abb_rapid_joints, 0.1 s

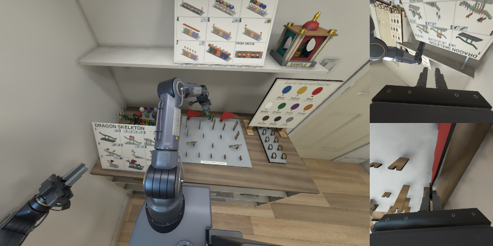R joints 90 41 -28 65 10 47 57, -143 -760 97, -32 -10 -94, 26 -97 1, 5. L joints -4 78 37 72 45 69 63, 398 -231 271, -56 -82 14, 82 -57 -8, 18. Torso joints 531. Base. Head -86 49. Camera -23 -80 761, 5 -65 -76, -100 -7 0
T_ROB_R: MoveAbsJ [89.8,41.5,-28.2,64.6,10.0,47.0,56.9], vmax, fine, tool0;
T_ROB_R: g_MoveTo 5.5;
T_ROB_L: MoveAbsJ [-4.1,78.2,36.9,71.7,44.7,69.0,63.2], vmax, fine, tool0;
T_ROB_L: g_MoveTo 18.3;
Set_torso [530.9];
Set_base [0.0,0.0,0.0];
Set_head [-85.9,49.5];

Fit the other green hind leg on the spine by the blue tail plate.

T_ROB_R: g_MoveTo 0.4;
Set_base [-0.1,0.0,0.0];
Set_head [-85.8,49.5];
